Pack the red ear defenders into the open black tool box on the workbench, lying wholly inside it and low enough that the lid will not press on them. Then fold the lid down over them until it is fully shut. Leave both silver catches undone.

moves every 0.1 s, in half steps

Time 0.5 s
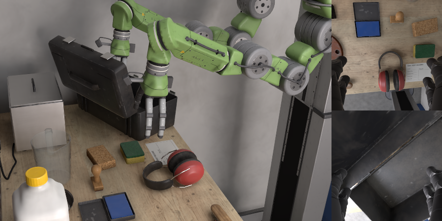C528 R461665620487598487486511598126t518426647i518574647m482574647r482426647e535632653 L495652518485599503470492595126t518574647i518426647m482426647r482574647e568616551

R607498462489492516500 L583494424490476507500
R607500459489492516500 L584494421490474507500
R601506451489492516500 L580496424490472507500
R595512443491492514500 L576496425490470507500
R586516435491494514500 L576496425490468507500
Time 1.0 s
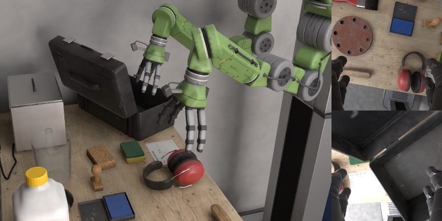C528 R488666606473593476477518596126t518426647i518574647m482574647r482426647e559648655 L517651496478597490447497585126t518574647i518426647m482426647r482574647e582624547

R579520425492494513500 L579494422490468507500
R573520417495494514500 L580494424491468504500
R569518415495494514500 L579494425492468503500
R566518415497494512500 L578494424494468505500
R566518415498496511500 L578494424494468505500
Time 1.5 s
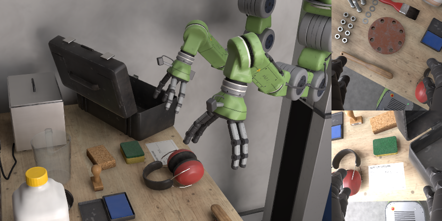C528 R507672583462588472470517594126t518426647i518574647m482574647r482426647e571657652 L538650474477595477424498565126t518574647i518426647m482426647r482574647e593629542

R567516416498496511500 L579494422492470503500
R570516417500496510500 L579492422494470502500
R570516417503496508500 L577490426496472501500
R571518418505496506500 L574492429496474501500
R566522422504498505500 L564494439496480501500
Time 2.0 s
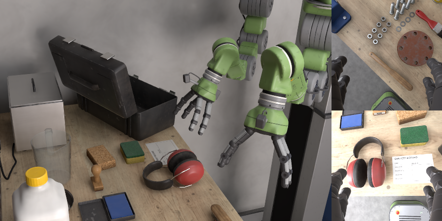C528 R525677560456586473466512593126t518426647i518574647m482574647r482426647e577658642 L559648453483593468410499543126t518574647i518426647m482426647r482574647e599629534

R562528423504498505500 L548494454497486500500
R549530435504498502500 L531496474497492500500
R531530454
R515522476
L499496506
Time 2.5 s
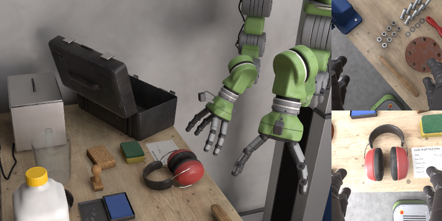C528 R535684546455586476466509594126t518426647i518574647m482574647r482426647e580657632 L564648448484593466408499539126t518574647i518426647m482426647r482574647e602629530

hold
hold
R501498502
hold
R501498502501500502500
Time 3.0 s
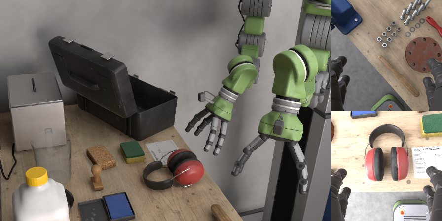C528 R535684546455586475466509593126t518426647i518574647m482574647r482426647e580658632 L564648448485593466408499539126t518574647i518426647m482426647r482574647e602629530

R501498504 L502496506
hold
hold
R502498503
hold
hold
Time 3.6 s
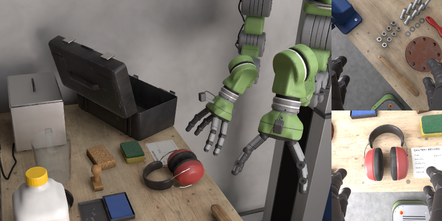C528 R535684546454586476466508594126t518426647i518574647m482574647r482426647e580657632 L564648448485593466408499539126t518574647i518426647m482426647r482574647e602629530

Rt500495497i500506497m500506497r500494497
Rt500485491i500516492m500516492r500484492
Rt500478485i500523486m500523486r500477486
Rt500478484i500522485m500522485r500478485
Rt500487489i500515489m500515489r500485489
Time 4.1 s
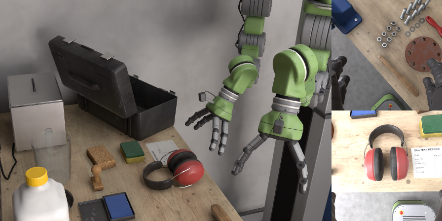C528 R535684546454586476466508594126t518402630i518597633m482597633r482403633e580657632 L564648448485593466408499539126t518574647i518426647m482426647r482574647e602629530

hold
Ri500503497m500503497
Rr500499499
R498502501t500503502i500496502m500496502r500504502
R490516497t500505504i500494504m500494504r500506504
R481536492t500508507i500491505m500491505r500509505
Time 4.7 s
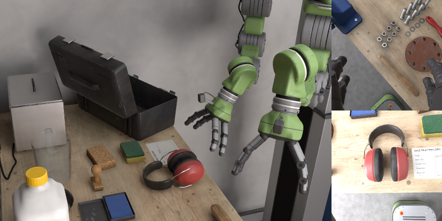C528 R534685546454586476466508594126t518402629i518598631m482598631r482401631e580658632 L564648448485593466408499539126t518574647i518426647m482426647r482574647e602629530

R471556485t500505504i500494503m500494503r500505503
R464566482t500507506i500493505m500493505r500507504
R465564484t500511508i500490507m500490507r500510506
R469558486t500511508i500493505m500493505r500511507
R476546491t500505503i500494504m500494504r500505504
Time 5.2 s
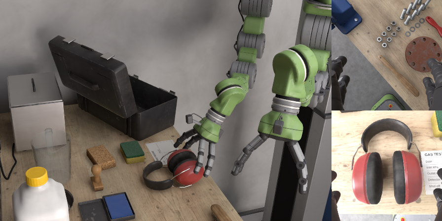C528 R525702541455586476466508594126t518415640i518586639m482586639r482414639e576661629 L564648448485593466408499539126t518574647i518426647m482426647r482574647e602629530

R484532495t500503502i500496503m500496503r500504503
R493516498t500501500i500495502m500495502r500503501
Rt500509504i500484506m500484506r500515506
Rt500500499i500497502m500497502r500503502
Rt500504502i500491504m500491504r500509504
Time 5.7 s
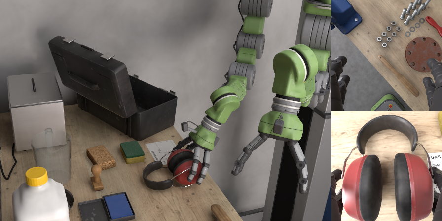C528 R522707540454586476466508594126t518422643i518575644m482575644r482424644e575662628 L564648448485593466408499539126t518574647i518426647m482426647r482574647e602629530

Rt500497500i500492502m500492502r500508502
Rt500504504r500510502
Rt500509503i500499501m500494501r500507501
Rt500515502m500501500r500501500
Rt500512501m500501500r500501501
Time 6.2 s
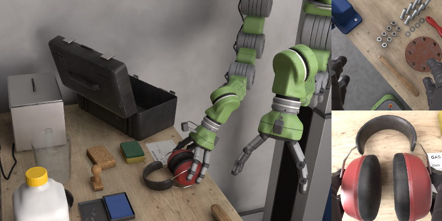C528 R522707540454586476466508594126t518428646i518570646m482568646r482431646e575662628 L564648448485593466408499539126t518574647i518426647m482426647r482574647e602629530

Rt500505502i500490503m500490503r500511503
Rt500510504i500473505m500472504r500525504
Rt500521506i500458504m500457503r500539503
Rt500526505i500458503m500458502r500543502
Ri500460503m500460502
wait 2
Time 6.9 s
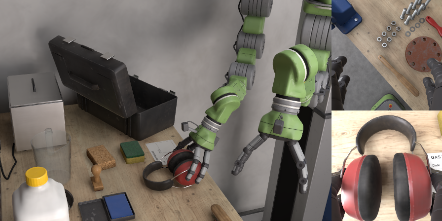C528 R522707540454585476466508594121t519431647i518567647m482565647r482433646e575662628 L564648448485593466408499539126t518574647i518426647m482426647r482574647e602629530

R502472506499504498500
R504446512499510498500
R508422524500516500500
R515412539500522500500
R518410557500526500500
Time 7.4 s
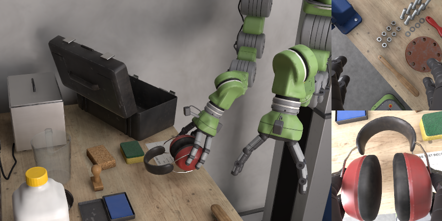C528 R524692544452585480476509597121t519431647i518567647m482565647r482433646e576659629 L564648448485593466408499539126t518574647i518426647m482426647r482574647e602629530

R517418572501528502500
R513430583503530500500
R509442588502532499500
R501452594502532499500
R494458598503532500500
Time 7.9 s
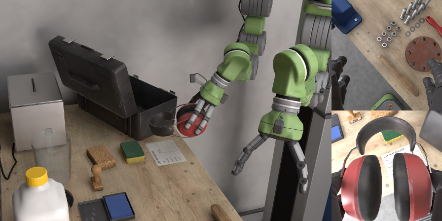C528 R526675566449586493503509600121t519431647i518567647m482565647r482433646e579655637 L564648448485593466408499539126t518574647i518426647m482426647r482574647e602628530

R486466601501534502500
R479472601500536500500
R466480601502534499500
R457486598503534500500
R447492593503534500500
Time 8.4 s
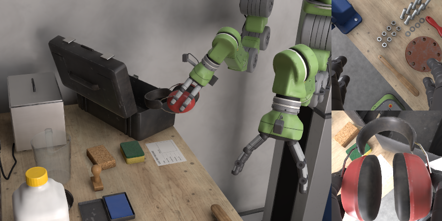C528 R519669593449586509533510594121t519431647i518567647m482565647r482433646e579652649 L564648448485593466408499539126t518574647i518426647m482426647r482574647e602628530

R438494587503532500500
R431498580503532500500
R424500575501530502500
R419502569501528502500
R417502566501526502500
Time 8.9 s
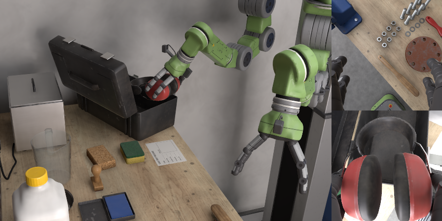C528 R499670614455586524558508581121t519431647i518567647m482565647r482433646e572651652 L564648448484593466408499539126t518574647i518426647m482426647r482574647e602629530

R416500561501524502500
R420498556501520502500
R437496546500512503500
R457496535
R479496521t499525504i501460503m501460502r501543502
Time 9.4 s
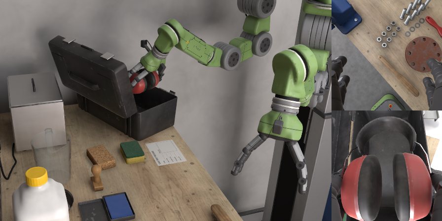C528 R481670626458586530569508572121t519431647i518567647m482565647r482433646e561651651 L564648448485593466408499539126t518574647i518426647m482426647r482574647e602629530

hold
R502496503
Ri501460503m501460502r501543502
R500502503i501460503m501460502r501543502
R494524509i501460503m501460502r501543502
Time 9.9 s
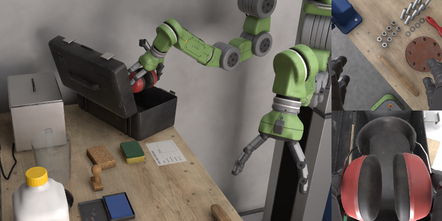C528 R480670627458585530569509572121t519431647i518567647m482565647r482433646e561651651 L564648448485593466408499539126t518574647i518426647m482426647r482574647e602629530

R489552516i501460503m501460502r501543502
R489576518i501460503m501460502r501543502
R489590516t498525504i501460503m501460502r501543502
R492594513i501460503m501460502r501543502
R494586509i501460503m501460502r501543502
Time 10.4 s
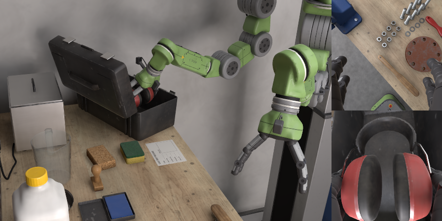C528 R476691631458585530569509572121t519431647i518567647m482565647r482433646e563662654 L564648448485593466408499539126t518574647i518426647m482426647r482574647e602629530

R499572506i501461503m501460502r501543502
R501552504i501461503m501460502r501543502
R502536503i501461503m501460502r501544502
R502526503t499519504i501470504m501470503r501533503
R501514502t500506501i500490502m500490502r500511502
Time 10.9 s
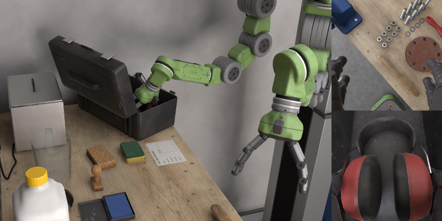C528 R476705631458585530569509572121t518431647i518567647m482565647r482433646e565668656 L564648448485593466408499539126t518574647i518426647m482426647r482574647e602629530

Rt500499500i500501500m500501500r500499500
Rt500499500r500499500
Rt500499501i500501501m500501501r500499501
Rt500499501i500501501m500501501r500498501
Rt500495499i500505499m500506500r500494500
Rt500495498i500506498m500508499r500494499
Rt500497498i500506498
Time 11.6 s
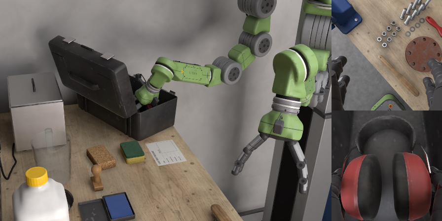C528 R476706631457585530569509572126t519424646i518575646m482574646r482424646e565668656 L564648448485593466408499539126t518574647i518426647m482426647r482574647e602629530

Rt500500499i500502499m500502499r500499499
Ri500499500
Rr500501500
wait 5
R501498504
hold
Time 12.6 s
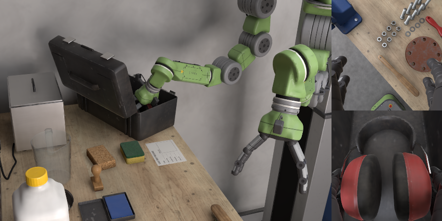C528 R476706631458585530569509572126t519424645i518575645m482576646r482424645e565668656 L564648448485593466408499539126t518574647i518426647m482426647r482574647e602629530

hold
R502500503
hold
R504486499
R508460497499498498500
R511434494499494498500
R512412496496490498500
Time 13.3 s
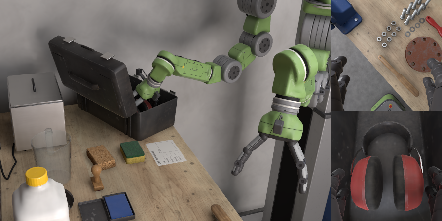C528 R477698630457586529567509573126t519424645i518576645m482576645r482424645e564665655 L564648448485593466408499539126t518574647i518426647m482426647r482574647e602629530

R509398496493486498500t500506501i500496501m500495501r500504501
R502392499490486497500t500512501i500491501m500489501r500510501
R493392500490486497500t500512501i500488501m500489501r500510501
R486392501491486494500t500511500i500487500m500488500r500512500
R477394503488488494500t500507500i500488500m500488500r500512500
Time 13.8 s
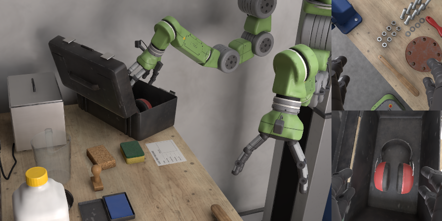C528 R476669629457589516557513581109t519438647i518563647m482563647r482436647e560653654 L564648448485593466408499539126t518574647i518426647m482426647r482574647e602629530

R471396502488490494500t500506500i500488500m500489500r500512500
R466398501486492495500t500504500i500488500m500488500r500512500
R458400501486494495500t500505500i500488500m500488500r500512500
R452404499484496495500t500506500i500495500m500490500r500511500
R445408494482498496500t500508500i500495500m500495500r500505500
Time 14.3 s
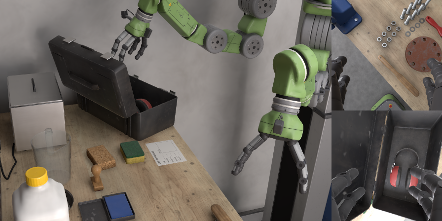C528 R467645628461592503553520583085t519446647i518547647m482547647r482453646e545632652 L564648448485593466408499539126t518574647i518426647m482426647r482574647e602629530

R437414490482500496500t500509500i500496500m500497500r500504500
R429424486481502495500t500499500i500498500m500498500
R423438481480506497500t500504500i500489499m500488499r500512499
R421458475482506499500t500501500i500499500m500499500r500501500
R425486471482506499500t500505500m500502500e441462492 Le499502498
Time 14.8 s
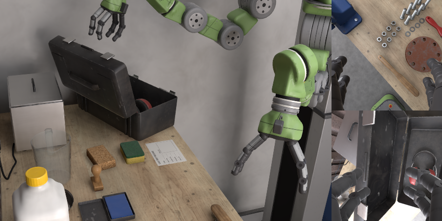C528 R446624621466593487556531577068t519454647i518538646m482537646r482463646e525613650 L564648448485593466408499539126t518574647i518426647m482426647r482574647e602629530

R431512469482508499500t500504500
R439540469482510499500
R444568470480512500500
R454584472480514500500
R466590478483512501500
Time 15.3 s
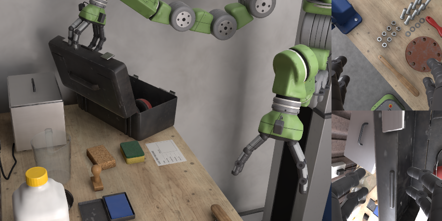C528 R430636612468591476564540565068t519458647i518542647m482542647r482459646e516614649 L564648448485593466408499539126t518574647i518426647m482426647r482574647e602629530

R479580486486510501500
R490564490488508501500
R496542495
R500518500
hold
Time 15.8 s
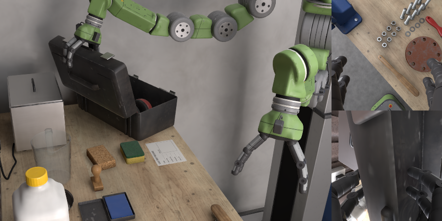C528 R426650609466589471567545559068t519458647i518542647m482542647r482459646e516623650 L564648448485593466408499539126t518574647i518426647m482426647r482574647e602629530

hold
hold
R515488516
R527474529
R532470536
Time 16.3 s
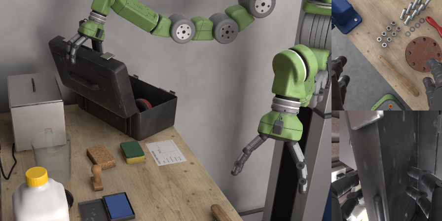C528 R429646613466589470567545559069t519457647i518542647m482542647r482459646e517625651 L564648448485593466408499539126t518574647i518426647m482426647r482574647e602629530

R537472539
R545474549500502500500
R552476556
R556478560499502498500
R558482564497504500500
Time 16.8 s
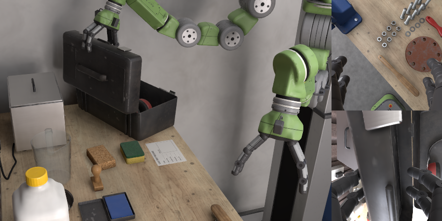C528 R442640626464589470568546557069t519457647i518542647m482542647r482459646e523631658 L564648448485593466408499539126t518574647i518426647m482426647r482574647e602629530

R557484562497504502500
R554488557497504502500t499499500i500502500m500503500r500497500
R551502554495504504500
R551518554495504506500t500498500i500503500r500497500
R552536556495504506500t500496500i500505500m500504500r500496500
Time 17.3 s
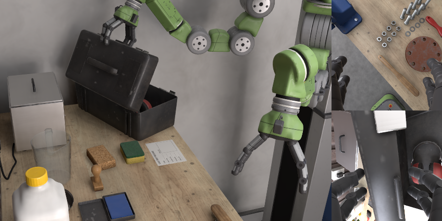C528 R456640641458585468567553552072t518456647i518544647m482544647r482456646e535641667 L564648448485593466408499539126t518574647i518426647m482426647r482574647e602629530

R552548556495502506500t501497500i500503500m500502500r500498500e550570530 Le497498500
R551562554495502506500t500494500i500506500m500506500r500494500
R548568549494504505500t500497500i500502500m500501500r500497500
R540572543495504504500t500494500i500506500m500506500r500493500
R533572533498504504500t500498500i500502500m500502500r500497500
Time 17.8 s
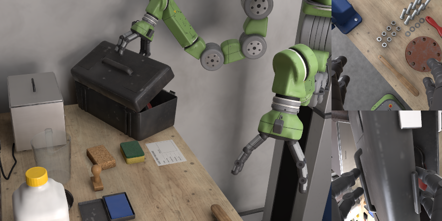C528 R468658654452580465565559547086t518449647i518551647m482553647r482449647e551661674 L564648448485593466408499539126t518574647i518426647m482426647r482574647e602628530

R523564523498502504500t500495500i500506500m500506500r500494500
R516554515t500496500m500504500
R512542513m500503500
R510530510
R511520512
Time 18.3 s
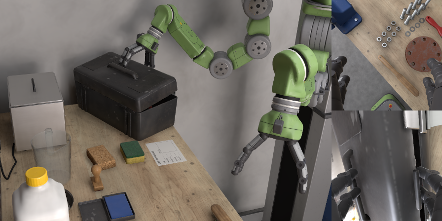C528 R471670657450579465565561546095t518444647i518556647m482559646r482445647e561670675 L564648448485593466408499539126t518574647i518426647m482426647r482574647e602629530

R514514515m500498500
R514512515m500497500
R514512515m500496500
R515512516m500495500
R516512518m500494500
